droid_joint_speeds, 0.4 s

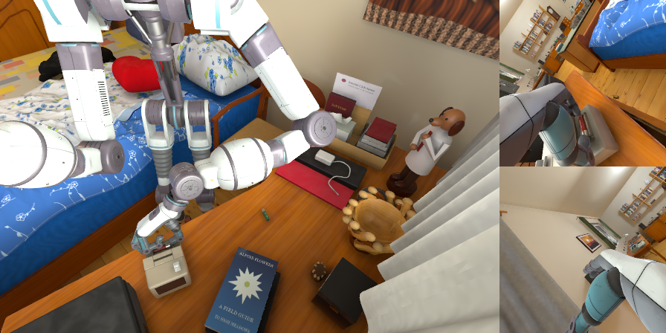R joints 33 -2 2 120 10 -44 66, 763 -148 584, 75 66 -2, 63 -71 31, 119, tips 21 -14 152, 30 130 154, 6 130 155. L joints 36 42 -64 119 24 -53 -3, 495 26 62, 31 11 -95, -39 92 -2, 29, tips 24 -24 133, 24 -93 135, 9 -54 93. Torso joints 559. Camera 850 250 833, -67 6 -74, 3 100 5

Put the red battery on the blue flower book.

[0.00, 0.00, 0.00, 0.00, 0.00, 0.00, 0.00, 0.00, 0.000, 0.000, 0.000, 0.000, 0.000, 0.000, 0.000, 0.000, 0.000, 0.00, 0.00, 0.00, 0.00, 0.00, 0.00, 0.00, 0.92, 0.000, -0.022, 0.000, 0.005, 0.024, -0.004, 0.000, 0.000, 0.000, 0.000]
